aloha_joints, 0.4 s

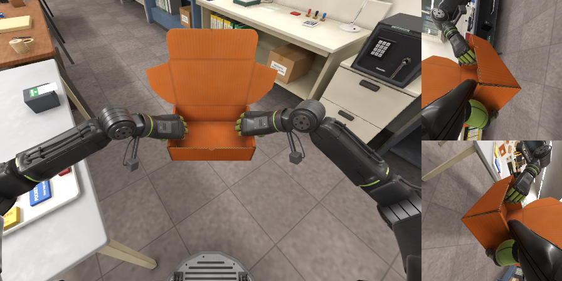R joints 41 42 -40 110 65 -63 -55, 514 -131 904, 56 -1 -83, 1 100 -1, 3, tips 15 42 124, 19 60 124, 4 61 123, -13 60 121, -28 61 109. L joints 53 50 -60 115 60 -52 -38, 500 121 904, 56 5 -82, -9 100 1, 3, tips 14 -37 123, 20 -54 124, 4 -56 123, -12 -58 120, -27 -63 109. Torso joints 399. Base. Head 0 50. Camera 98 -1 1363, 64 0 -77, 0 -100 0
[0.919, 0.864, -1.040, 2.003, 1.051, -0.906, -0.659, 0.04, 0.014, -0.037, 0.123, 0.020, -0.054, 0.124, 0.004, -0.056, 0.123, -0.012, -0.058, 0.120, -0.027, -0.063, 0.109, 0.712, 0.732, -0.702, 1.915, 1.126, -1.092, -0.960, 0.04, 0.015, 0.042, 0.124, 0.019, 0.060, 0.124, 0.004, 0.061, 0.123, -0.013, 0.060, 0.121, -0.028, 0.061, 0.109, 0.399, 0.000, 0.000, 0.000, 0.000, 0.874]

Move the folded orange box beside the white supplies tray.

[0.919, 0.865, -1.039, 2.003, 1.052, -0.909, -0.656, 0.00, 0.018, -0.071, 0.105, 0.020, -0.031, 0.112, 0.005, -0.048, 0.120, -0.012, -0.055, 0.120, -0.027, -0.063, 0.109, 0.710, 0.733, -0.701, 1.919, 1.123, -1.088, -0.957, 0.00, 0.017, 0.074, 0.106, 0.020, 0.039, 0.115, 0.004, 0.054, 0.120, -0.012, 0.054, 0.119, -0.028, 0.061, 0.109, 0.399, 0.110, -0.037, 0.228, 0.002, 0.873]
